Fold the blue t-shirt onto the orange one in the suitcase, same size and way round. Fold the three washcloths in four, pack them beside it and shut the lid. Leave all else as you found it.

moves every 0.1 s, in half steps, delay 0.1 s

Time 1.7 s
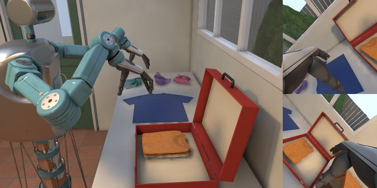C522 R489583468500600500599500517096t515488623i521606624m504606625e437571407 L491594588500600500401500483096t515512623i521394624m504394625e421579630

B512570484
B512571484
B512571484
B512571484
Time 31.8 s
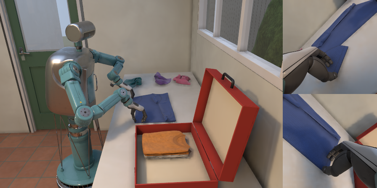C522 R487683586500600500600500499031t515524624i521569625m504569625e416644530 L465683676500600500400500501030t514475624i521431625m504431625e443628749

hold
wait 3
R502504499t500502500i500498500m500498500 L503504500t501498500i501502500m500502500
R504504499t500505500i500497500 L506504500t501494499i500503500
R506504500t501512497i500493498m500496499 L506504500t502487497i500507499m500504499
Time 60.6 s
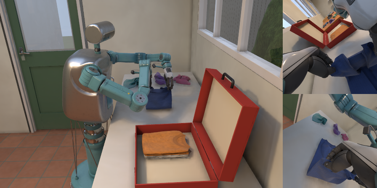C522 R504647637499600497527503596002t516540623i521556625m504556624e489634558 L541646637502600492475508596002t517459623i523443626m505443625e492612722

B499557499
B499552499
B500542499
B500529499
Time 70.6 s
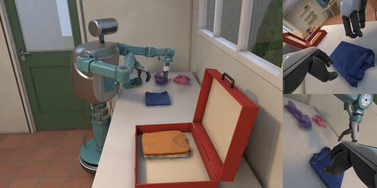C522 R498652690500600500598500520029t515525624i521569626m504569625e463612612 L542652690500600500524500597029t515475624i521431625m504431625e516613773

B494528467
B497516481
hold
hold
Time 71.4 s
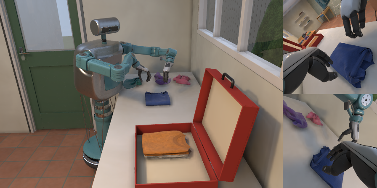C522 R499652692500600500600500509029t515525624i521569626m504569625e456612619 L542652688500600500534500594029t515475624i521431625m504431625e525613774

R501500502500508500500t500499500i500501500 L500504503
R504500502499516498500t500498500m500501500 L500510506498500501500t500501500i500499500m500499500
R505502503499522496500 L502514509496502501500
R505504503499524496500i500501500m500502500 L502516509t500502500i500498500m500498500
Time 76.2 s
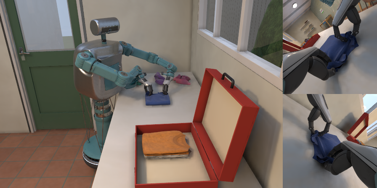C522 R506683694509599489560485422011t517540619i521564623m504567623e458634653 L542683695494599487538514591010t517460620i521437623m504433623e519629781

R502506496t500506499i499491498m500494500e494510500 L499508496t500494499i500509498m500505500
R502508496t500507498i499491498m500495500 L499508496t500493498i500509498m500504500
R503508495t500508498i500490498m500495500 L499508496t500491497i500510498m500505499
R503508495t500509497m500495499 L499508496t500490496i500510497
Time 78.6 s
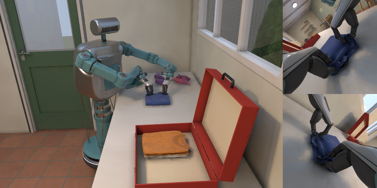C522 R508682691509599489560486422002t516541622i520557625m504558625e457636651 L541682692495599487538514592001t518459622i521442625m504444624e519629779

R499476483e512472480 L499476483
R499470483t501517493e519454476 L500468482i499515494
R499466483m501493497e520450475 L502466480
R499468483e517456477 L503470482
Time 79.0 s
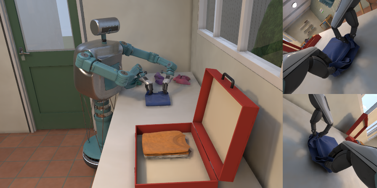C522 R508677688509599489560486422002t516541622i520558625m503558625e459631647 L541677689495599487538514592001t518459622i521442625m504444624e520627778

R499468483e513458481 L501470483
R497470484e510464484 L500470484
R497474487e508470485 L500474484
R498484491e505480490 L499484490
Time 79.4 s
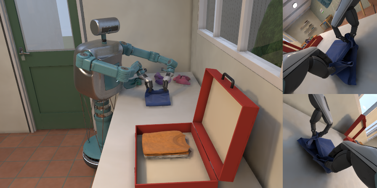C522 R507670685509599489560486421002t516541622i520558625m504558625e463621642 L541670685495599487538514592001t518459622i521442625m504444624e522625774

hold
hold
hold
L502502499
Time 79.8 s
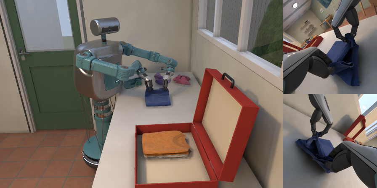C522 R507669684509599489560486422002t516541622i520558625m504558625e463619641 L541669685495599487538514592001t518459622i521442625m504444624e522624774

R500502500 L501502502
R501510504 L501508504
R501518510 L499516508
R502522514e496522517 L499522511
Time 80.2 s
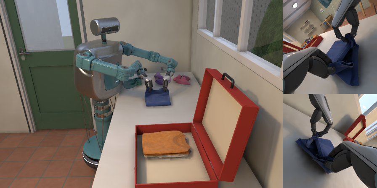C522 R507671685509599489560486422002t516541622i520558625m504558625e463621642 L541671685495599487538514592001t518459622i521442625m504444624e522625775

R502524514e492534518 L500524513
R500528516e488540520 L499526514
R501530517e490536522 L499526514
R501528517500500500500e491528521 L499526514
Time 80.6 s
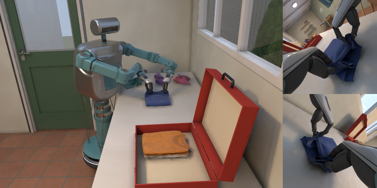C522 R508677689509599489560486421002t516541622i520558625m504558625e461628647 L541676688495599487538514592001t518459622i521442625m504444624e521627777

R502526514e491526521 L499526511
R502524514e490524519 L499522511
R502520512e492520515 L499518511t500483493
Re495512507 L501508507503500497500t499490496i499510496m500502499
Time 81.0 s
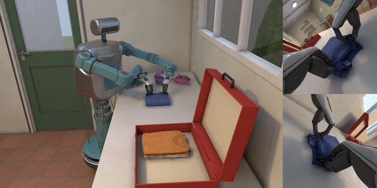C522 R508681691508599489560486421002t516541622i520558625m504558625e459633650 L541681691495599487538514592001t518459622i521442625m504444624e520628778

R500504503 L502500506506500498500t498501500i500501499m500497501
L502498506t497511502i500494500m500492501
L501498507t497509502i500496500m500494501
L501498507502500499500t498514502i500490501m500492501
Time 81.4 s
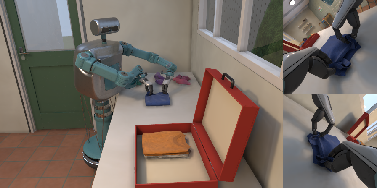C522 R508682692509599489560486421002t516541622i520558625m504558625e459633651 L541680692496599490538511592014t515467624i521438625m504438625e520628779

L501496507t500505501i500496501m500497501
L502496506t500507500i500494500m500494500
L502496506t500501500i500499500m500498500
L501496507t500505500i500495500m500494500
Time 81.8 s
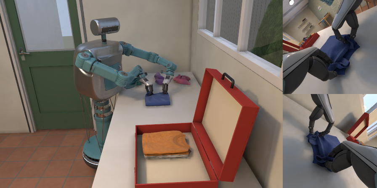C522 R508682692509599489560486421002t516541622i520558625m504558625e459633651 L541680694496599491538510592027t515474625i521432625m504432625e520627780

L501496507t500501500i500499500m500498500
L501498507t500506500i500494500m500494500
L501498507t500502500i500499500m500499500
L501498507t500507500i500494500m500494500
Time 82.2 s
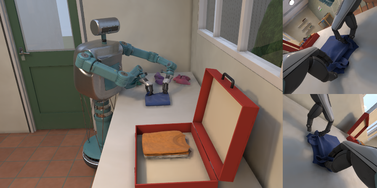C522 R508682692509599489560486421002t516541622i520558625m504558625e459633651 L541679695496599491538510592036t515478625i521428626m504427625e520627781

L502496506t500502500i500499500m500499500
L502496506t500506500i500493500m500494500
L501496504
Lm500496500
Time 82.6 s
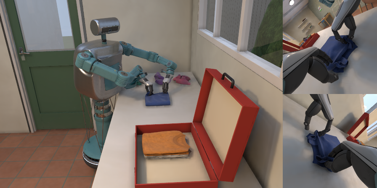C522 R508682692509599489560486421002t516541622i520558625m504558625e459633651 L542678696496599491538510592044t515483625i521423626m504423626e519626782

L501500502
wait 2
L499500498
L493502495
L489504491e503496497
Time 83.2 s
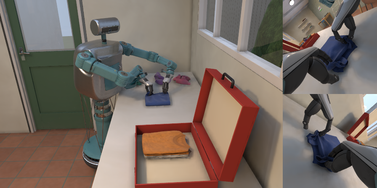C522 R508682692509599489560486421002t516541622i520558625m504558625e459633651 L542678696496599491538510592049t514485625i521421626m504421626e519626782

L489508491
L491510492
L495516497
L499518498
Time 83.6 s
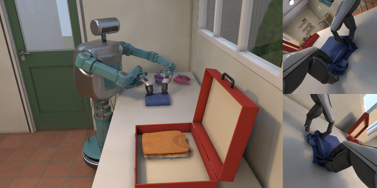C522 R508682692509599489560486421002t516541622i520558625m504558625e459633651 L540680694496599491538510592049t514485625i521421626m504421626e520626782

L500520500
L500518500
L500512500
hold
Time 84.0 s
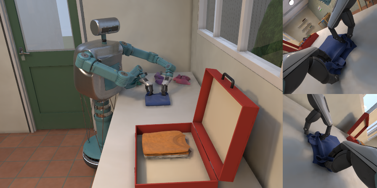C522 R508682692509599489560486421002t516541622i520558625m504558625e459633651 L540683694496599490538511592049t515485625i521421626m504421625e519628781

R502502499 Lt501501500
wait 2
Lm500499500
Lt501498500i500502500m500501500
L499510498498500501500t501491499i500506500m500503500
L497510497t501484498i500510499m500505500
L497510497t502476495i499515497m500508498
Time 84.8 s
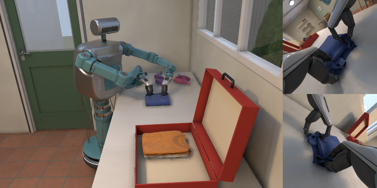C522 R508682692509599489560486421002t516541622i520558625m504558625e459633651 L540683694496599489538511592047t515484624i521422626m504422625e519628781

L499508496498500501500t502476493i499518496m500510498
L499508498t501483495m500509499
L499508498498500501500t500490497i500512497m500507499
L499506498498500501500t500497500i500508499m500505500
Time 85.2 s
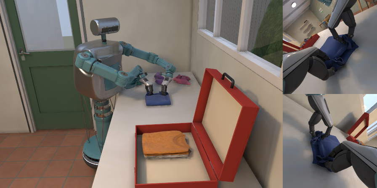C522 R508682692509599489560486421002t516541622i520558625m504558625e459633651 L539683693495599487538514591008t517458619i520436623m504433623e519629780

L500506497497500503500t500495499i500509499m500505500
L500506497497500503500t500496499i500507499
L497508497496500501500t500492498i500509498m500505500
L497508497496500501500t500494499i500507498
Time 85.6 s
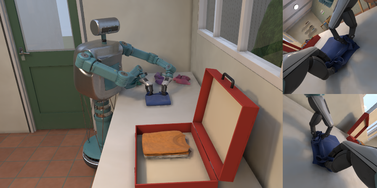C522 R508682692509599489560486421002t516541622i520558625m504558625e459633651 L539683692493599484538517591006t517460620i521439624m504438623e518630781

L497508497494500502500t500488496i500511497m500505499
L499508496493500504500m500505498
L499508496491500505500t500486494i499513495m500506498
L499508496491502505500t501485494i499513495
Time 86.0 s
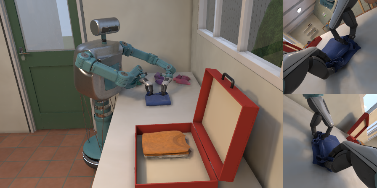C522 R508682692509599489560486421002t516541622i520558625m504558625e459633651 L538683691492597479537523590004t517459621i521440624m504440624e517631781

L497508497487502506500m500506498
L497508497482500507500t501485494i500514495
L499508498487500506500t501484494
L499506498494500502500m501506498
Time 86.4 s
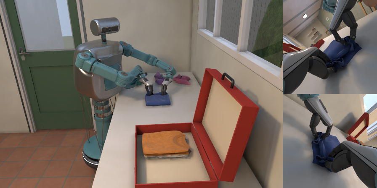C522 R508682692509599489560486421002t516541622i520558625m504558625e459633651 L538683690487594469536534587003t517458621i521440625m504440624e516635781

L499506498i499515495
Li499516494
L500506500500500500500t500484493m500507497
hold
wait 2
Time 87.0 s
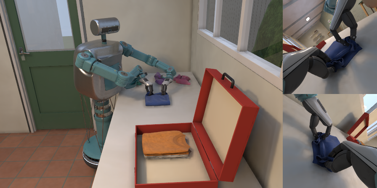C522 R508682692509599489560486421002t516541622i520558625m504558625e459633651 L538683690487594467536535586003t517458621i521439625m504440624e515635781

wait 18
R500494494 L500498494503500500500
R499486490 L501488489506500498500
R498480486e504484483 L501480486507500496500i499516494
R497478484e509476479 L501474483507500496500m501507498
R496476483e512468477 L503470482509500498500
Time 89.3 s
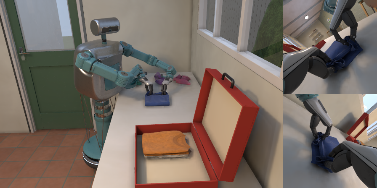C522 R508679689509599489560486421002t516541622i520558625m504558625e460630647 L538680688488595471537531588003t517458622i521440625m504441624e517632780

R497476481e512468477 L503470482510500497500t501483493i499516494
R497474481e509466479 L503468482509500495500i499517494m500507497
R497476484e508468482 L501470483507500496500
R498478486e507472484 L501474486506500498500t501481492m500507497
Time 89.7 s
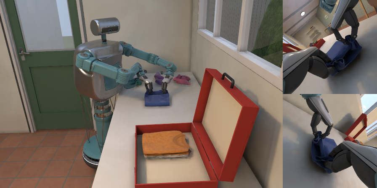C522 R507673686509599489560486421002t516541622i520558625m504558625e462623643 L538674684491597477537524590003t518459622i521440625m505442625e520628776

R500484487e505480488 L502480487506500498500m500508497
R499490493 L502488493504500499500i498517493
hold
Li499518493
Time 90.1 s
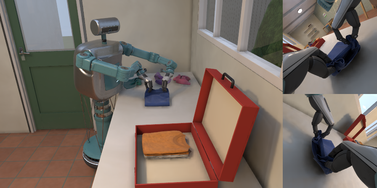C522 R507670684509599489560486421002t516541622i520558625m504558625e462621641 L539670682492598481538521590003t517459622i520440625m504443625e521626774

hold
Lt501480491
hold
R499494496 L500494494
R498484486e501482483 L500484487
R496474477e502470475 L499474477502498499500
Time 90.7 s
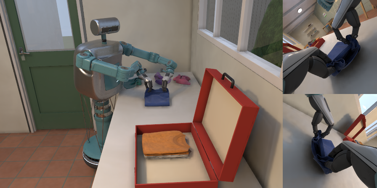C522 R507670684509599489560486421002t516541622i520558625m504558625e462621641 L539670682492598481538521590003t517459622i521441626m504443625e522626774

R492468472500498500500e501468470 L498468473
R491464471e500466466 L497462471502498499500
R492460470500498500500e497462466 L497460471502498499500
R492456470e496458464 L495456470503498500500
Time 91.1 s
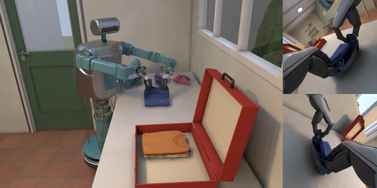C522 R505663677509599489561486422002t516541622i520558625m504558625e462612633 L538663676493598482536519591003t517459622i521441626m504443625e524623769

R490454469500496500500e494456465 L492454470503498500500
R490454469498496501500e493454467 L492454470502496499500
R490452469498494501500e490446467 L494452471502494499500
R487452472497494500500e488438468 L492450475502494499500
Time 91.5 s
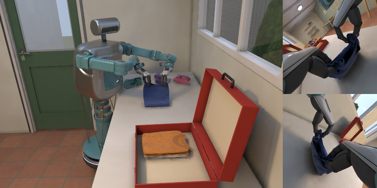C522 R503653671509599489563486424002t516541622i520558625m504558625e461602625 L537653669494598484534518592003t517459623i521441626m504443625e526618764

R486452475499494498500e487436472 L490452477500494500500
R486454478499494498500e485436476 L492456478500492500500e507472489
R487458479497494500500e482436479 L490458479500492500500
R487462482497494500500e481440484 L489460483500494500500
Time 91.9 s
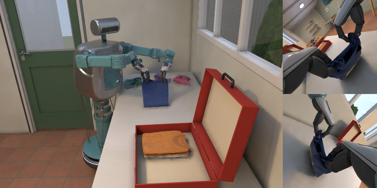C522 R501643666511599489567484427002t516541622i520558625m504558625e457588620 L535643665495599484529517594003t517459623i521441626m504443625e527612761

R490466485499494498500e481442490 L491464487499496498500
R492474491e485458492 L495476491500496500500
R496488495e493480498 L499488496
hold
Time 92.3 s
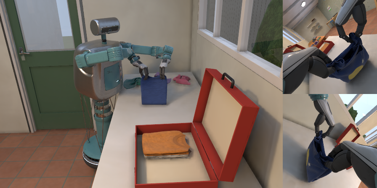C522 R499637663513598488569482430002t516541622i520558625m504558625e454580618 L533637662495599484527517595003t517459623i521441626m504443625e527609759

hold
L501502502
hold
hold
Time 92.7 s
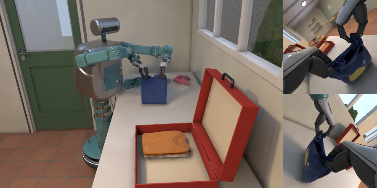C522 R499637663513598488569483429002t516541622i520558625m504558625e454580618 L533637662495599484527517595003t517459623i521441626m504443625e527609759

hold
R500496500 L501496502
R498484501e500512497 L501484502499500498500e493506495
R498470501e496516495 L501470502e487500490
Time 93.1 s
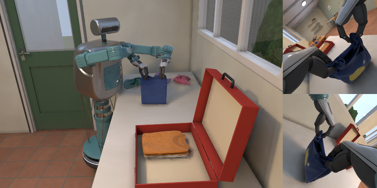C522 R499636663513598488569483429002t516541622i520558625m504558625e454580618 L533636662495599484527517595003t517459623i521441626m504443625e527610759

R498458501e493506498 L498460501e482486489
R497450500e492496499 L498450501e482474489
R500448500e490492501 L500448500e484470487
R500452500e491490502 L503450500e485468489
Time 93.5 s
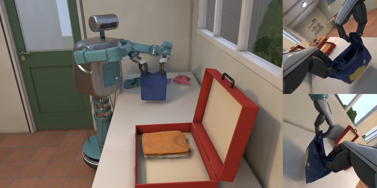C522 R499628663513598488569482429002t516541622i520558625m504558625e453580617 L532628662496598483527518595003t517459623i521441626m504443625e524607757

R500460500e490486503 L500458500e487468490
R500462500499500498500e491484505 L501462502e486468493
R500464500e491482505 L502462499e486466493
R500462500e490480503 L502462499e488466492
